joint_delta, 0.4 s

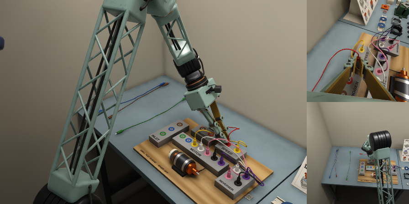R joints 73 31 117 -49 44 133, 54 -680 77, -51 -15 -85, -26 97 -2, 11. Torso joints 28. Camera -551 133 897, 67 -51 -55, -62 -78 -4

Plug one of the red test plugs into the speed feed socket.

R498502499497505504519
